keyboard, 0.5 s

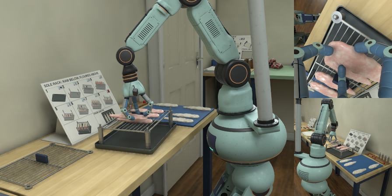R -47 363 1231, 18 98 -6, -92 18 34, 48, tips 0 -29 134, 31 14 136, -30 14 136. Base. Camera 495, -1 23 97, 100 4 0

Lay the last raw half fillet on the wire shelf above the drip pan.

> a2 f9 s2 x15
